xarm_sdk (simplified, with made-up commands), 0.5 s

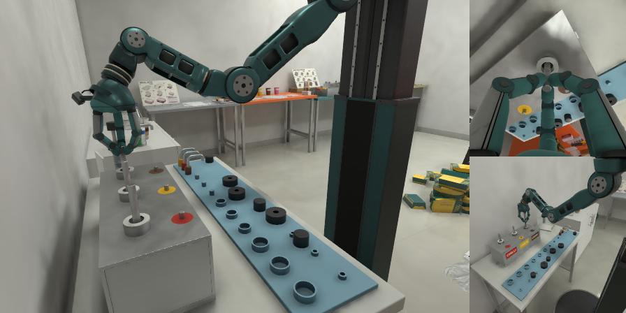R 646 -64 201, 1 0 -100, -91 -41 -1, 5, tips 0 -11 151, 8 5 151, -10 6 151. Base. Camera 661 612 376, -40 -86 -31, -90 43 -4
arm.set_servo_cartesian([646.1, -64.3, 201.3, -179.7, -0.5, -66.0])
arm.set_gripper_position(30)
arm.move_thumb(0.0, -11.3, 151.0)
arm.move_index(8.4, 4.9, 151.3)
arm.move_middle(-10.2, 5.9, 150.7)
base.move(0.0, 0.0, 0.0)

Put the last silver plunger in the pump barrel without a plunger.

arm.set_servo_cartesian([646.7, -64.4, 202.8, -179.6, -0.5, -66.1])
arm.set_gripper_position(0)
arm.move_thumb(0.0, 2.7, 144.0)
arm.move_index(-6.5, -8.1, 141.3)
arm.move_middle(3.8, -4.1, 141.8)
